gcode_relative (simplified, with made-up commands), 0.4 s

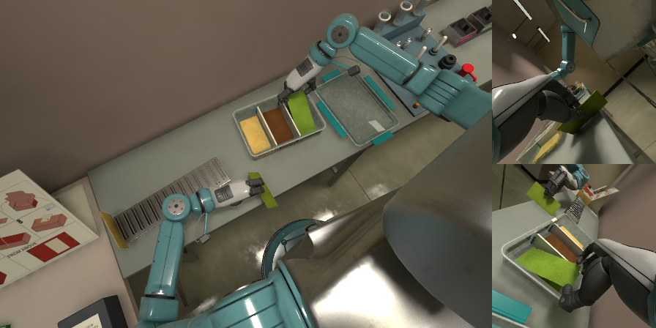R 511 -86 63, 0 0 -100, 1 100 0, 32, tips 16 15 108, 15 80 110, 6 43 66. L 303 136 46, 2 -64 -77, 4 77 -64, 0, tips 15 -41 125, 21 -55 125, 4 -54 126. Base. Camera 134 204 786, 32 -9 -94, -40 -91 -5

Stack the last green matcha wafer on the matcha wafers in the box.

T1 G91 G1 X-2.6 Y-0.2 Z-8.4 A0.0 B0.0 C0.0 S17.2
